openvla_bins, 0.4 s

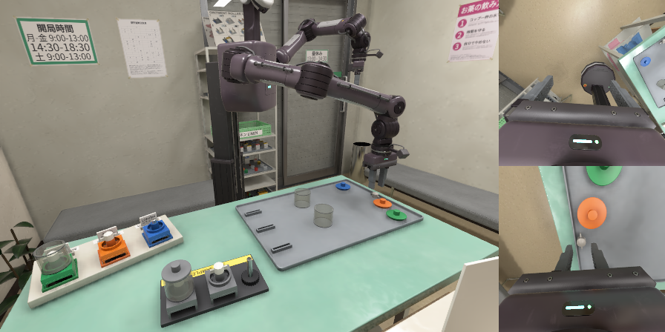R 470 68 885, 5 94 35, -93 17 -31, 35. L 526 -386 1180, 5 94 35, -37 34 -86, 110. Base. Camera 452, -5 -94 -35

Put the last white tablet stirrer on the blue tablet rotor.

129 146 135 128 128 128 82 128 128 128 128 128 128 255 128 128 128
